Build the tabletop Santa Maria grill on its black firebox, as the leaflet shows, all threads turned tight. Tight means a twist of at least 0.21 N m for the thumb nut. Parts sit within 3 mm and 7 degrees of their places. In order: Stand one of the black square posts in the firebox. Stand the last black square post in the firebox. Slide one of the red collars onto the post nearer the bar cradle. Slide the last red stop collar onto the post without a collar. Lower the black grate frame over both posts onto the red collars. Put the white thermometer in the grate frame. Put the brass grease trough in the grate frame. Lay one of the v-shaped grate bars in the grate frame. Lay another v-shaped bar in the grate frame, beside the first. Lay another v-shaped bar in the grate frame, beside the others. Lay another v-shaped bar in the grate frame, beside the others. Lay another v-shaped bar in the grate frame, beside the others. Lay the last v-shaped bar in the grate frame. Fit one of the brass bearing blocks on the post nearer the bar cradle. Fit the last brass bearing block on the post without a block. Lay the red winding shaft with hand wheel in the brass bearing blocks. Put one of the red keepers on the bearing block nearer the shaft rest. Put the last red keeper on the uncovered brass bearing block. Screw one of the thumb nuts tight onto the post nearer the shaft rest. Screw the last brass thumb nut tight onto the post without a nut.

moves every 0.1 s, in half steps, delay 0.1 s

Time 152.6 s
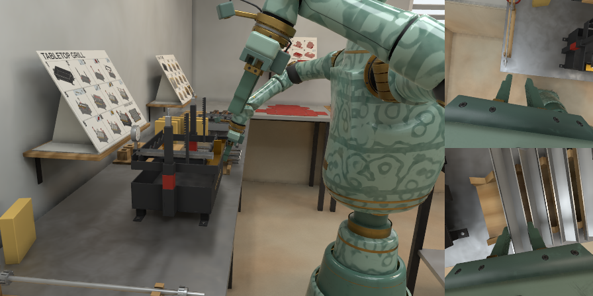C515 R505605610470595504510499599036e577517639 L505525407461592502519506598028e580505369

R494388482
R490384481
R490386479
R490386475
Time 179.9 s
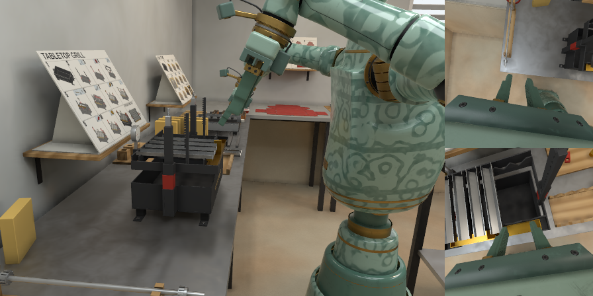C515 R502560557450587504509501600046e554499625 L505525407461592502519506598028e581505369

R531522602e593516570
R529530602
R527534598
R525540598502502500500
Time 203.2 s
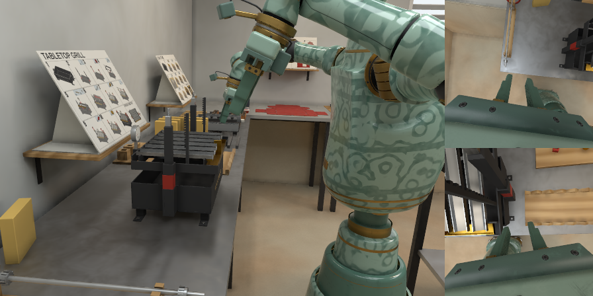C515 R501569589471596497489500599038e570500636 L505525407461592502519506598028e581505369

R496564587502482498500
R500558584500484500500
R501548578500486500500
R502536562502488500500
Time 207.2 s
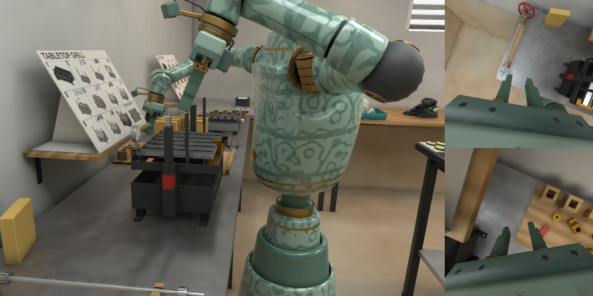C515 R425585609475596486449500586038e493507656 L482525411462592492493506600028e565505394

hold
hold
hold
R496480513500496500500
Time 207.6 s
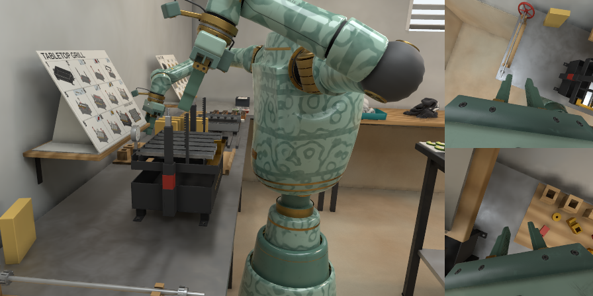C515 R425585609475596486449500586038e493507656 L482525411462592492493506600028e565505394

R490464533500490500500
R486466560500486498500
R486480583500482498500
R490508594500480498500
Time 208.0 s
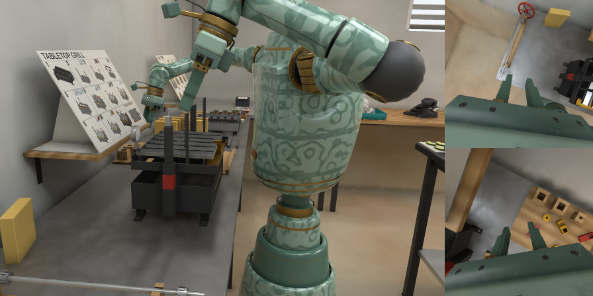C515 R422579620478596484441500581038e497506658 L482525411462592492493506600028e565505394

R494532594502480500500
R493550590502480500500
R489556585502480498500
R486560583502480498500
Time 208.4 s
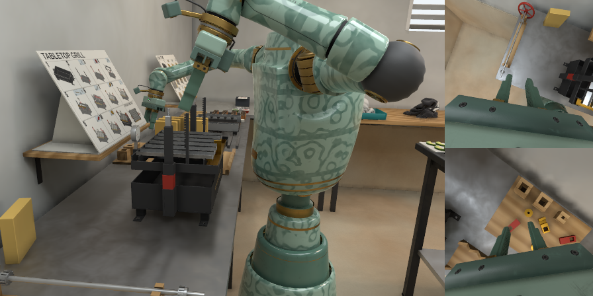C515 R420588640481596481430501572038e497509658 L482525411462592492493506600028e565505394

R484562580502480500500
R483560574502486500500
R483554566502490500500
R485544550
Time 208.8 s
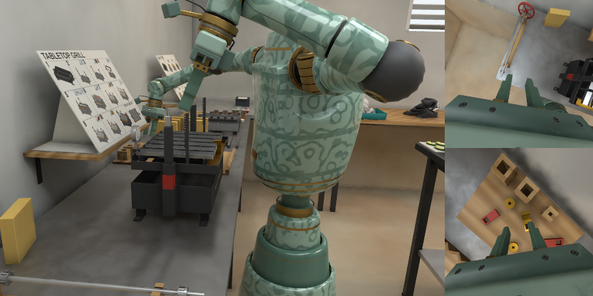C515 R417600656484597479423501563038e489517652 L482525411462592492493506600028e565505394

R490532535502496502500
R497516518
hold
R500500500
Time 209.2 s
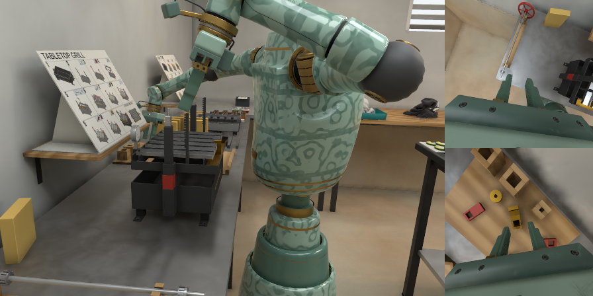C515 R416605660484597479422500562038e486521649 L482525411462592492493506600028e565505394

hold
hold
hold
hold
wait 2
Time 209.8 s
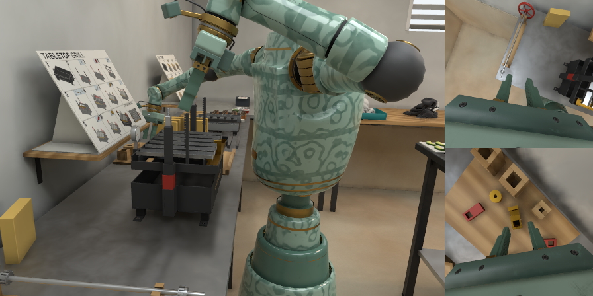C515 R416605660484597480422500562038e486521649 L482525411462592492493506600028e565505394

R500500502
hold
hold
hold
R503514494
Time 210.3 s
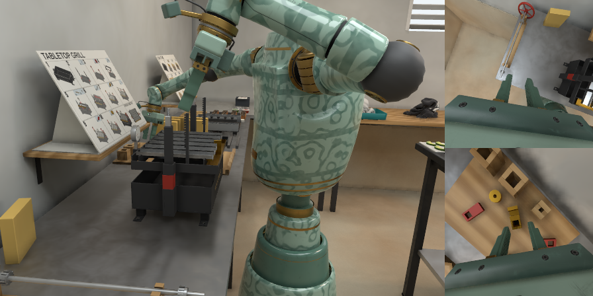C515 R415605660484597480422500562038e486522648 L482525411462592492493506600028e565505394

R504530490498502498500
R502538488
R500538488
R498534489
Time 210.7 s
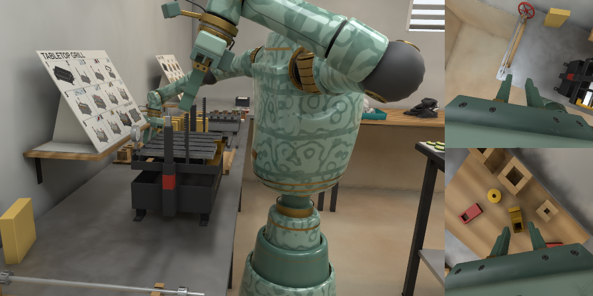C515 R416612658485597479422501563038e484526645 L482525411462592492493506600028e565505394

R497526493
R496514497
hold
R500500500
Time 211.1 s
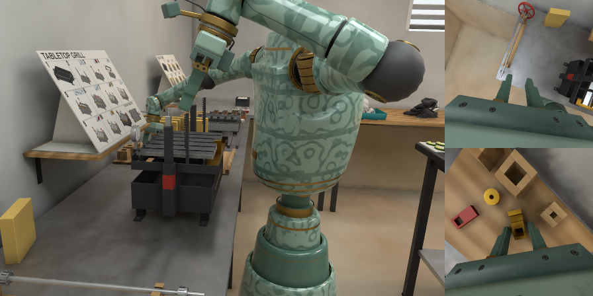C515 R415616657485597479422501563038e482530642 L482525411462592492493506600028e565505394

R502500500500500500462
hold
hold
hold
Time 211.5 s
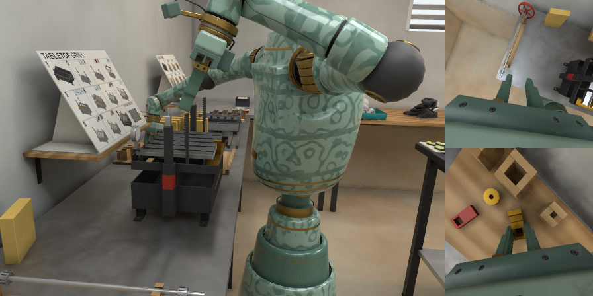C515 R415616657485597479422501563024e482530642 L482525411462592492493506600028e565505394

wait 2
R500476498500498500500
R503452494500494500500
R511436484500482500500e524440539
R521434471500470500500e524444539
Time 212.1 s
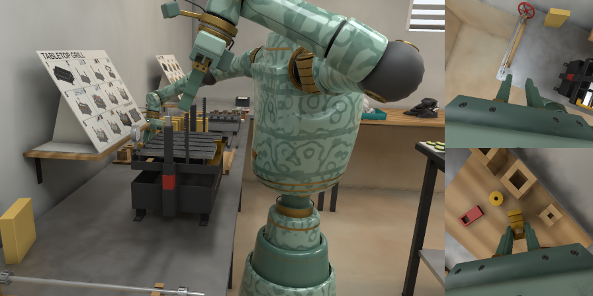C515 R416608656486597479418501558024e485522648 L482525411462592491493506600028e565505394

R524436464500464500500e527448533
R525436462500462500500
R525436462498462500500
R525436462498462498500
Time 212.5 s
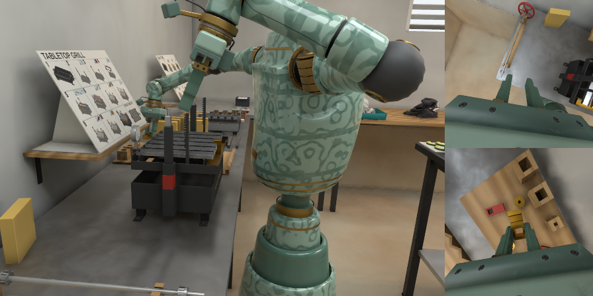C515 R421595648491597476406500534024e491512654 L482525411462592492493506600028e565505394

R525438460500462498500
R526440458500462500500
R526442458500462500500
R527442458500462498500
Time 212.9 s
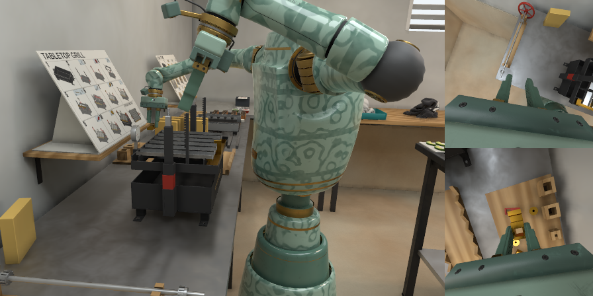C515 R426583639498597475400500507024e495507657 L482525411462592492493506600028e565505394

R528444456500464498500
R528444454498462500500
R528444454498462500500
R528444454500462498500
